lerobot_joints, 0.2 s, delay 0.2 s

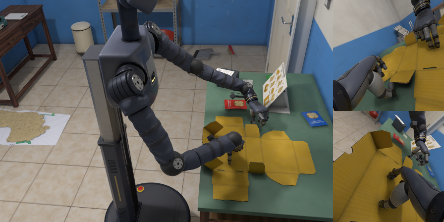R joints 30 21 -53 80 63 -57 -48, 473 -24 837, 0 1 -100, 15 99 1, 75, tips 16 1 124, 23 90 126, 6 91 125, -9 40 65, -21 39 58. L joints 39 22 -34 35 115 -59 -96, 616 176 855, 13 -48 -87, -47 74 -48, 27, tips 17 -18 106, 16 -77 108, 6 -43 74, -10 -40 66, -21 -39 59. Torso joints 840. Base. Camera 385 -1195 1987, -14 79 -60, 99 13 -6
{"right_j1.pos": 30.0, "right_j2.pos": 21.3, "right_j3.pos": -53.1, "right_j4.pos": 79.8, "right_j5.pos": 63.5, "right_j6.pos": -56.8, "right_j7.pos": -48.3, "right_grip.pos": 78, "right_thumb_x.pos": 15.6, "right_thumb_y.pos": 0.9, "right_thumb_z.pos": 124.1, "right_index_x.pos": 23.1, "right_index_y.pos": 90.1, "right_index_z.pos": 125.7, "right_middle_x.pos": 6.4, "right_middle_y.pos": 91.0, "right_middle_z.pos": 124.6, "right_ring_x.pos": -9.5, "right_ring_y.pos": 40.5, "right_ring_z.pos": 64.8, "right_little_x.pos": -21.3, "right_little_y.pos": 39.3, "right_little_z.pos": 58.2, "left_j1.pos": 38.7, "left_j2.pos": 21.9, "left_j3.pos": -34.4, "left_j4.pos": 34.8, "left_j5.pos": 115.1, "left_j6.pos": -59.3, "left_j7.pos": -95.9, "left_grip.pos": 28, "left_thumb_x.pos": 17.1, "left_thumb_y.pos": -18.1, "left_thumb_z.pos": 106.4, "left_index_x.pos": 16.0, "left_index_y.pos": -76.6, "left_index_z.pos": 108.1, "left_middle_x.pos": 5.9, "left_middle_y.pos": -43.3, "left_middle_z.pos": 74.0, "left_ring_x.pos": -9.8, "left_ring_y.pos": -40.2, "left_ring_z.pos": 65.8, "left_little_x.pos": -21.3, "left_little_y.pos": -39.0, "left_little_z.pos": 59.5, "t1.pos": 840.2, "forward.pos": 0.0, "left.pos": 0.0, "turn_left.pos": 0.0}

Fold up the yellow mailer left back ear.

{"right_j1.pos": 29.8, "right_j2.pos": 20.9, "right_j3.pos": -53.5, "right_j4.pos": 78.2, "right_j5.pos": 63.4, "right_j6.pos": -56.4, "right_j7.pos": -49.4, "right_grip.pos": 78, "right_thumb_x.pos": 15.0, "right_thumb_y.pos": 2.2, "right_thumb_z.pos": 124.3, "right_index_x.pos": 23.5, "right_index_y.pos": 91.2, "right_index_z.pos": 125.6, "right_middle_x.pos": 6.5, "right_middle_y.pos": 92.1, "right_middle_z.pos": 124.9, "right_ring_x.pos": -9.5, "right_ring_y.pos": 40.5, "right_ring_z.pos": 65.0, "right_little_x.pos": -21.0, "right_little_y.pos": 39.3, "right_little_z.pos": 58.3, "left_j1.pos": 40.5, "left_j2.pos": 20.8, "left_j3.pos": -36.3, "left_j4.pos": 30.3, "left_j5.pos": 111.5, "left_j6.pos": -57.6, "left_j7.pos": -97.5, "left_grip.pos": 28, "left_thumb_x.pos": 18.0, "left_thumb_y.pos": -17.3, "left_thumb_z.pos": 106.4, "left_index_x.pos": 15.7, "left_index_y.pos": -76.8, "left_index_z.pos": 107.5, "left_middle_x.pos": 6.0, "left_middle_y.pos": -43.8, "left_middle_z.pos": 74.7, "left_ring_x.pos": -9.8, "left_ring_y.pos": -40.4, "left_ring_z.pos": 65.6, "left_little_x.pos": -21.1, "left_little_y.pos": -39.1, "left_little_z.pos": 59.6, "t1.pos": 839.5, "forward.pos": 0.0, "left.pos": 0.0, "turn_left.pos": 0.0}
